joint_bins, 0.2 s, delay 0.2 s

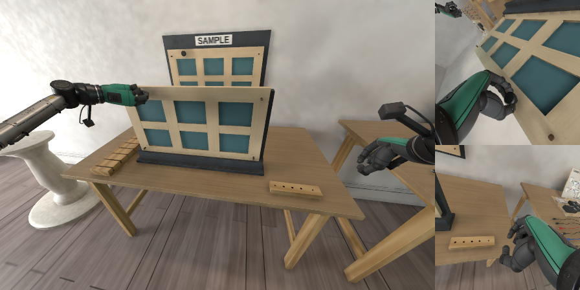R joints 37 61 -9 121 49 -87 64, 532 -312 983, 17 27 -95, 88 -47 2, 8, tips 18 30 106, 18 63 108, 7 43 74, -10 40 66, -21 39 60. L joints 89 65 -63 62 -39 48 16, 716 438 1122, 100 -1 -2, 1 96 27, 22, tips 14 -27 124, 25 -65 126, 5 -64 125, -10 -42 56, -22 -42 51. Torso joints 204. Base. Head 10 24. Camera 168 16 1271, 82 16 -56, 17 -98 -3

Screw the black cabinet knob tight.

128 128 128 128 128 128 128 23 128 128 128 128 128 128 128 128 128 128 128 128 128 128 128 143 129 114 140 82 131 131 20 128 128 128 128 128 128 128 128 128 128 128 128 128 128 128 128 128 128 128 128 128
